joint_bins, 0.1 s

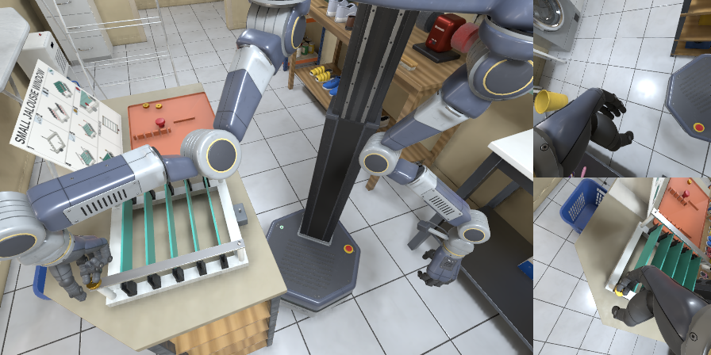R joints 10 66 33 36 -38 -101 118, 604 -411 1003, 40 24 -89, -75 -47 -46, 29, tips 15 26 124, 24 69 125, 6 70 125, -10 41 66, -21 39 60. L joints 87 -20 -9 85 10 -63 -82, 150 349 706, -42 0 -91, -91 0 42, 38, tips 15 -20 124, 21 -73 125, 4 -74 125, -12 -74 122, -28 -76 110. Torso joints 704. Base. Camera 650 -25 1547, -61 -21 -77, -34 94 1

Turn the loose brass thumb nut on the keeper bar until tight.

130 132 133 120 127 129 167 90 128 128 128 128 128 128 128 128 128 128 128 128 128 128 128 128 128 128 128 128 128 128 102 128 128 128 128 128 128 128 128 128 128 128 128 128 128 128 128 128 128 128
